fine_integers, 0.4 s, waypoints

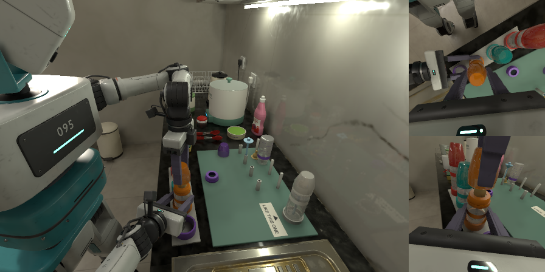R 378 120 57, 21 90 -37, 97 -23 -1, 53. L 377 121 158, 0 1 -100, 10 99 1, 56. Base. Camera 498 -359 589, -9 86 -51, 99 12 3
37778,12024,5719,-16822,-13293,-11304,5301,37706,12083,15829,1616,31373,85,5578,0,0,0

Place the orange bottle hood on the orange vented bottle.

37781,12057,5735,-16819,-13198,-11330,4410,37706,12083,14829,1615,31413,57,5494,-54,8,-3
